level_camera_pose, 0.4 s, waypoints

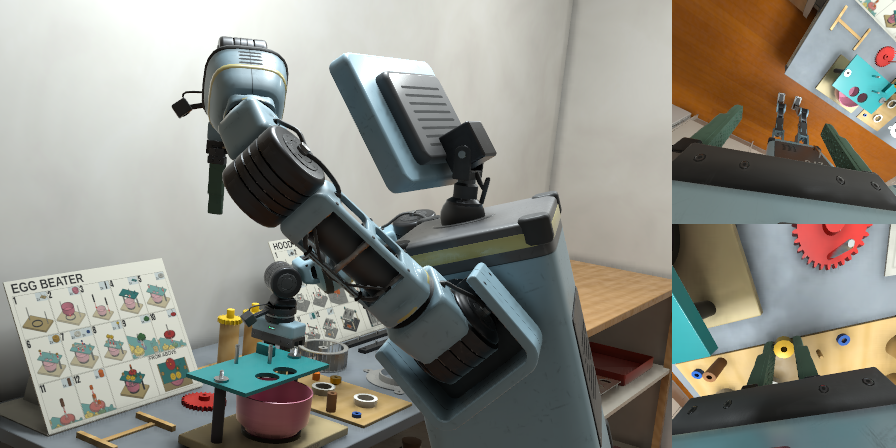R -72 661 1996, 0 100 0, -82 0 58, 26. L -139 213 1436, 0 100 0, 26 0 97, 110. Base. Camera 1544, 1 16 99, 100 -9 0
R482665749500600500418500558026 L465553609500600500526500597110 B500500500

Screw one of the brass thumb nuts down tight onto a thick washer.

R481647747500600500415499553000
